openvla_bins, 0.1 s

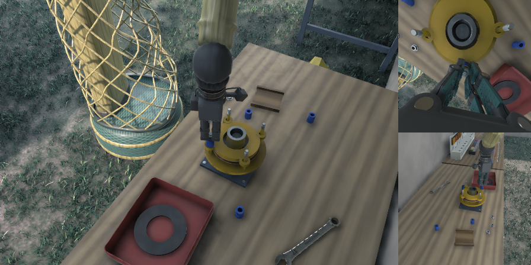R 31 -1 864, 1 63 78, -11 77 -63, 13. Camera 815, 0 -64 -77

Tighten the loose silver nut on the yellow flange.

128 128 128 128 154 161 0
